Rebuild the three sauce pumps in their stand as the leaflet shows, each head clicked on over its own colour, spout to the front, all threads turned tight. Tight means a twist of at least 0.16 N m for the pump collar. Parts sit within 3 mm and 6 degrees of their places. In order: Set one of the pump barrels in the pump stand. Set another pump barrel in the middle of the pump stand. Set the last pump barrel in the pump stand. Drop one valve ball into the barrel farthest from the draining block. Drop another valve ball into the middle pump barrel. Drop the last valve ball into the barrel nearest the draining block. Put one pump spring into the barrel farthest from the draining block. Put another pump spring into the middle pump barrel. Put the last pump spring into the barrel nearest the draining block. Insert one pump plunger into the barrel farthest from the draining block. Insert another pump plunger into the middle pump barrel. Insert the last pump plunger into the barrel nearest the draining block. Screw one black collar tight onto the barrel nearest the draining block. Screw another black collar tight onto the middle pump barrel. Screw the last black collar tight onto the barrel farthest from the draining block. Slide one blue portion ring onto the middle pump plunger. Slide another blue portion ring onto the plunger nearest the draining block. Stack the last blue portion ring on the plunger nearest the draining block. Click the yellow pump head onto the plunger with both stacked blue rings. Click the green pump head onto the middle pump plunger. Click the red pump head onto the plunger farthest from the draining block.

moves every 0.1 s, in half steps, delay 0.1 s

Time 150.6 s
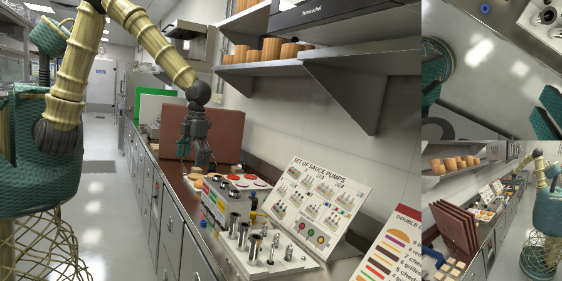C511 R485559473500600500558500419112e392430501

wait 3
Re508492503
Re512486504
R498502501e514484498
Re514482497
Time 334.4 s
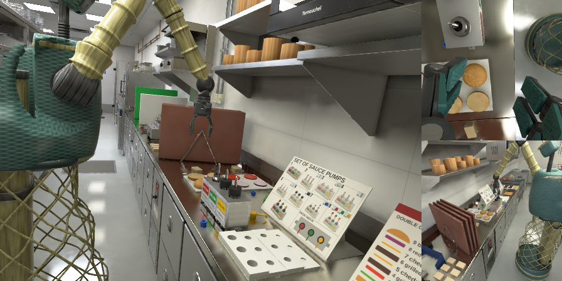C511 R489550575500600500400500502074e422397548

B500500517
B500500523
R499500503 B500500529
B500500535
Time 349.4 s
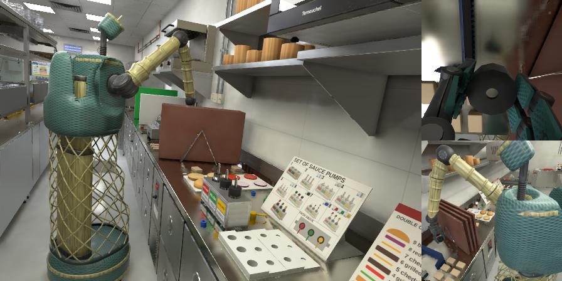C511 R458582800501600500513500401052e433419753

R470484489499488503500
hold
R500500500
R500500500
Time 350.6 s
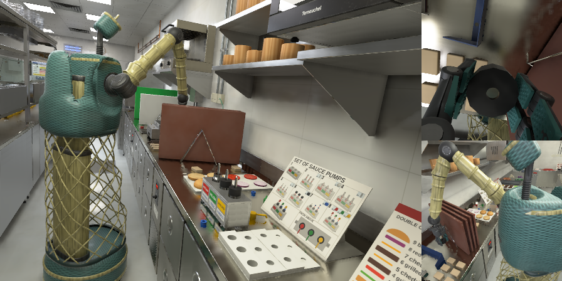C511 R442579801500600500527500404052e424414750

B460498546
B454498553
R497498499 B448497558
R497496497502500499500 B443497564
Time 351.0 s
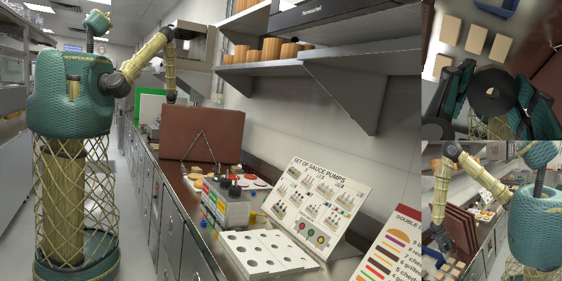C511 R417579805500600499541499409052e408414752

B440496568
B437496573
B433495576
R500500500 B430495580
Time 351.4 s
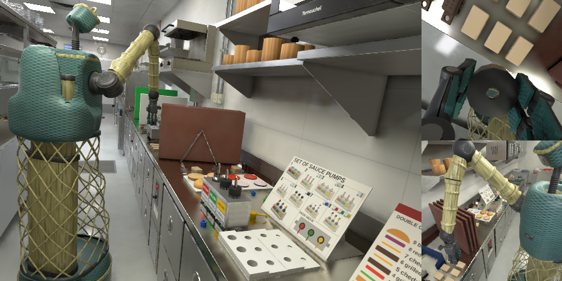C511 R381579802500600500560500420052e384414749

B429495581
B428494582
B429494582
B428494582
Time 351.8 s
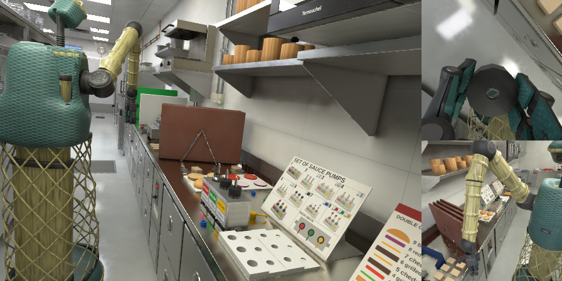C511 R340579790500600500578500437052e357414740

B430495579
B431495577
B432495578
B436495574
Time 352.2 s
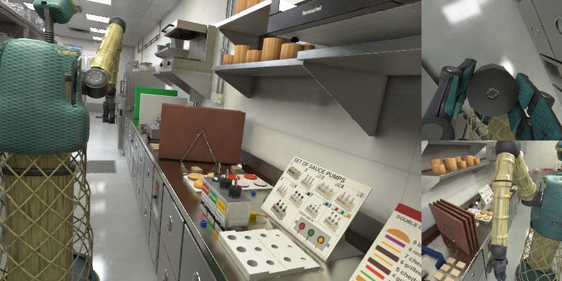C511 R305579769500600500591500458052e333414724

B439495570
B444496564
B448496557
R503500501 B453497552
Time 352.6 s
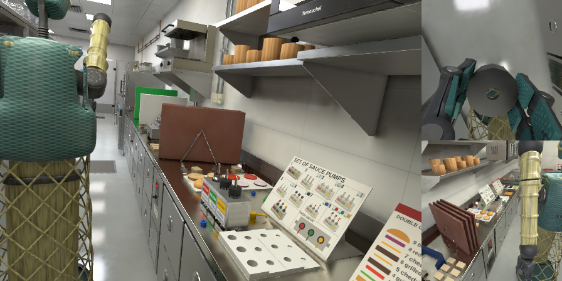C511 R279579744500600500598500478052e315414706

B458497546
R501500502 B465498538
B470498531
R501502502 B476499524
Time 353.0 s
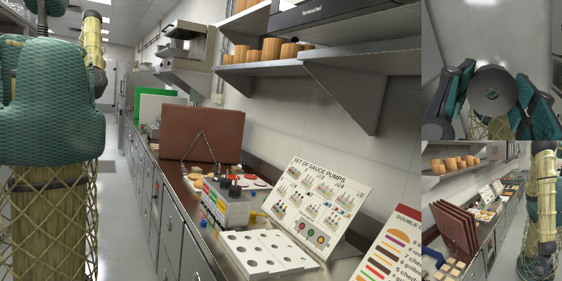C511 R265579725500600500600500492052e306414691

B483499515
R503500503 B490499508
hold
B500499498
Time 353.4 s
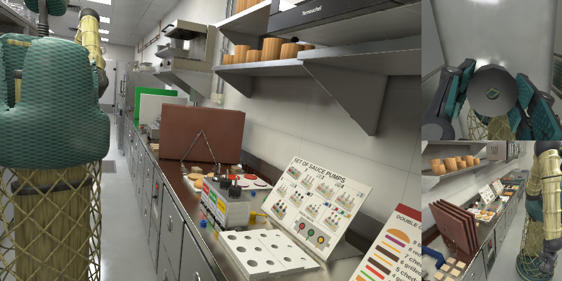C511 R263579718500600500600500497052e304414685

B501499493
B501499487
B500499481
B500499475
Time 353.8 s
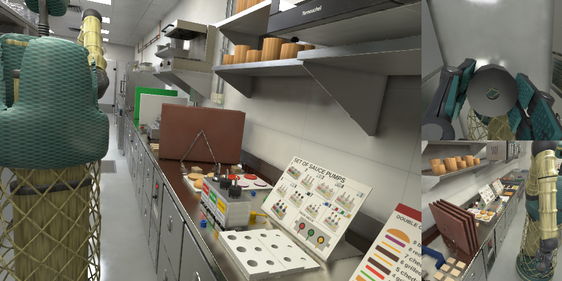C511 R268579720500600500600500493052e308414685

R502500499 B500499468
B500499462
R502500499 B500499456
R502498499 B500499451
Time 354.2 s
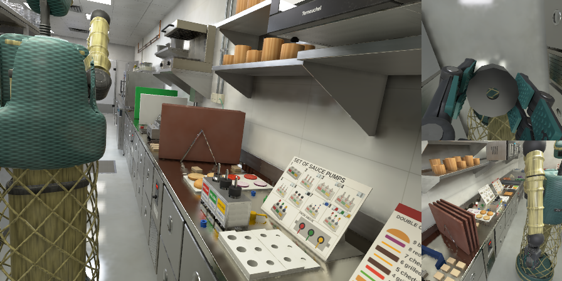C511 R286579724500600500599500483052e320414685

R502498499 B500499446
B500499442
B499499437
B499499433
